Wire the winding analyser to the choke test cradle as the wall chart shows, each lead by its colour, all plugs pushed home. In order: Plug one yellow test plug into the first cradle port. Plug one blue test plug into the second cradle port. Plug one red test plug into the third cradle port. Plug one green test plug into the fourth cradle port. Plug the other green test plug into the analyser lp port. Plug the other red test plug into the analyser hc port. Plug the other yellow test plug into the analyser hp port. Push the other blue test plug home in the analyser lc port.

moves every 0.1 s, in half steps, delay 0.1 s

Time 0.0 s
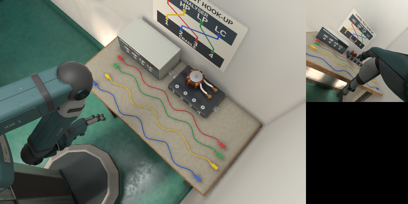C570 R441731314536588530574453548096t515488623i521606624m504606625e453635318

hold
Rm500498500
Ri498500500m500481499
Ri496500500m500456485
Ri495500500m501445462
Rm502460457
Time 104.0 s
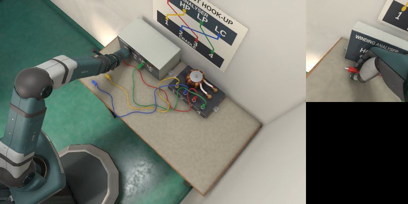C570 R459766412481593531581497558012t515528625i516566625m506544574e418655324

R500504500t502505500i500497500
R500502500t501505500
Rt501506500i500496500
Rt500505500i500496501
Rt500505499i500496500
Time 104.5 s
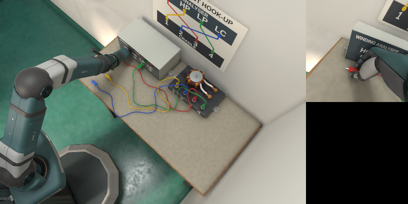C570 R459766412481593531581497558005t516533625i516562626m506544574e418655324

Rt499506500i500495500
Ri500494500
Rt500504499i501495499
Rt500508496i502491496m500500497
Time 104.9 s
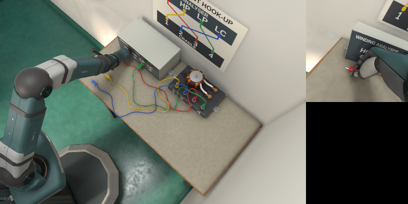C570 R459766412481593531581497558002t516535625i515559627m506544574e418655324

Rt500513495i502487495
Rm500500497
R500498498t500509497i501493498m500500497
R495486491501506506500t500505498i501496498m500500497
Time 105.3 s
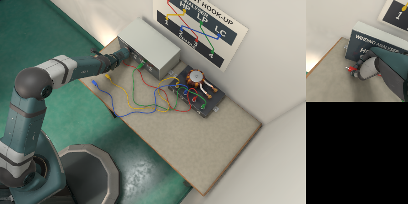C570 R459766412481593531582497558001t516535624i516558626m506544570e418655324

R490472485503512512500m500500497
R486462480502518518500m500500497
R488462481501524522500i500495499m500500497
R492470483501526524500t500506499
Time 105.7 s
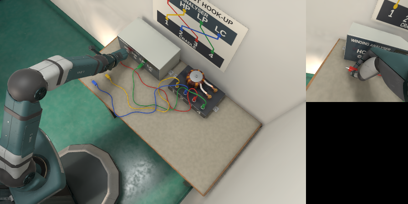C570 R456758408473589537589508545002t516535624i516559625m506544566e415649320

R496480485501526524500
R499490490499528524500t500505499
R503494492499528524500
R505498494499528522500
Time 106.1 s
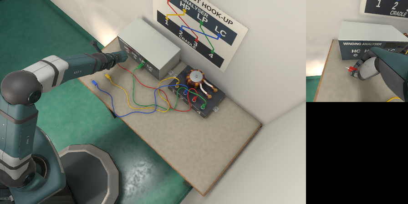C570 R456756407466584543593524526002t516535624i516559626m506544566e414647317

R505498494499528522500
R503500494499528522500
R503500492500530520500
R505500493500530520500
